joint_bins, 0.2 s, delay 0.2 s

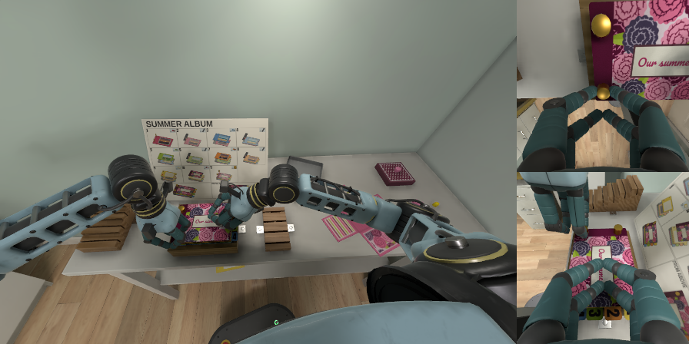R joints 25 45 -46 129 61 -56 78, 398 -6 100, 25 73 -64, 95 -32 0, 0, tips 18 -6 130, 19 7 130, -19 8 130, -19 -5 130. L joints 69 41 -77 117 -100 99 -35, 380 117 90, -9 3 -100, -33 -94 0, 13, tips 19 15 131, 19 -14 131, -19 -7 128, -19 7 128. Torso joints 669. Base. Head -20 49. Camera 126 -27 566, 62 -23 -75, -34 -94 0

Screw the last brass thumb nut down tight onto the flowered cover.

128 128 128 128 128 128 128 0 128 131 127 128 124 126 128 124 126 128 131 125 134 129 121 130 122 125 39 0 128 126 128 128 128 128 128 129 128 128 127 128 128 128 128 128 128 128
